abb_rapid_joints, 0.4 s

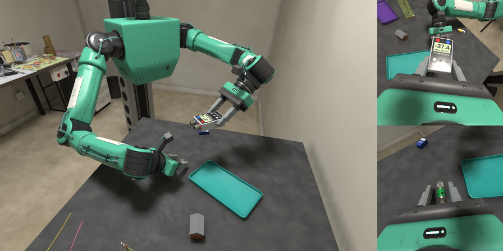R joints 38 37 -26 80 100 -92 104, 620 -239 23, -12 81 -58, 99 14 0, 42. L joints 81 8 -71 62 -67 73 -57, 675 -128 191, -20 -72 -67, -97 26 1, 55. Torso joints 543. Camera 1036 -575 538, -62 56 -56, 66 75 1
T_ROB_R: MoveAbsJ [38.0,36.9,-26.3,80.0,99.6,-92.4,104.3], vmax, fine, tool0;
T_ROB_R: g_MoveTo 42.1;
T_ROB_L: MoveAbsJ [81.0,8.5,-70.7,62.0,-67.2,73.3,-56.5], vmax, fine, tool0;
T_ROB_L: g_MoveTo 54.7;
Set_torso [542.8];

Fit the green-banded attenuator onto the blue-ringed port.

T_ROB_R: MoveAbsJ [37.6,37.0,-26.2,80.1,99.5,-92.0,104.4], vmax, fine, tool0;
T_ROB_R: g_MoveTo 2.2;
T_ROB_L: MoveAbsJ [81.0,8.5,-70.7,62.1,-67.2,73.2,-56.6], vmax, fine, tool0;
T_ROB_L: g_MoveTo 44.7;
